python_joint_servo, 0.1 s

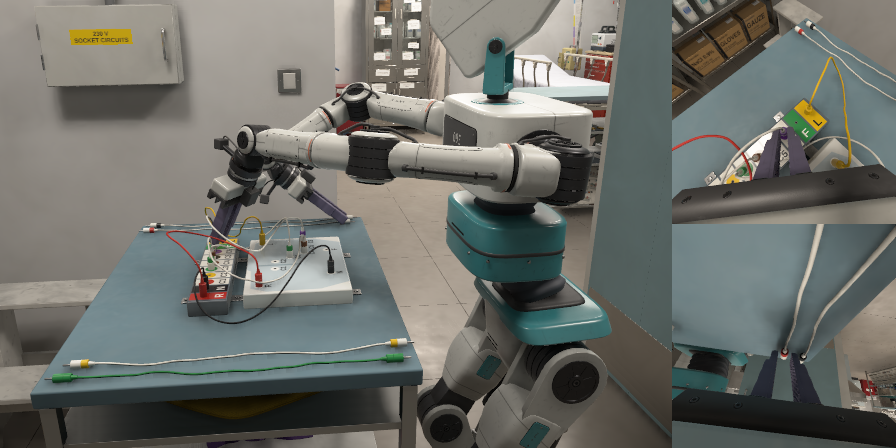R joints 102 45 -129 74 -52 111 -158, 340 -359 22, -77 3 -64, -3 -100 0, 23. L joints 95 -7 -97 46 -89 61 -161, 647 -118 68, 38 -28 -88, -60 -80 -1, 13. Torso joints 333. Base. Camera 530 1158 523, -11 -94 -32, -99 12 -2
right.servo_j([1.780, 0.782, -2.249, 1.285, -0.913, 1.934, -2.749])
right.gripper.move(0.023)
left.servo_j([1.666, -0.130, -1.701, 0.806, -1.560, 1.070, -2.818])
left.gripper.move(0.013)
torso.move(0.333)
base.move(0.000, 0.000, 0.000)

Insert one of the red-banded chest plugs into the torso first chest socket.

right.servo_j([1.773, 0.779, -2.247, 1.280, -0.915, 1.931, -2.751])
right.gripper.move(0.000)
left.servo_j([1.655, -0.130, -1.707, 0.808, -1.566, 1.060, -2.815])
left.gripper.move(0.000)
